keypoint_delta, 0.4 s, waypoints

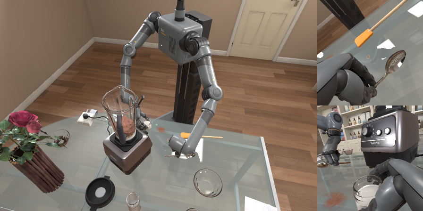R -76 1002 814, 69 63 -36, -28 -23 -93, 62, tips 17 7 124, 27 85 125, 6 85 125, -16 85 121. L 127 997 564, -1 97 -26, -14 -26 -96, 0, tips 17 -41 122, 24 -53 124, 6 -53 123, -13 -42 57. Camera 1035, 1 71 71, 100 -1 0

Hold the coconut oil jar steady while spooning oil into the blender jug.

R500500500495495482506504519t502537493i498478497m500489498r500495500 L505452521459497508461497508t505466480i498519491m500516490r500501500
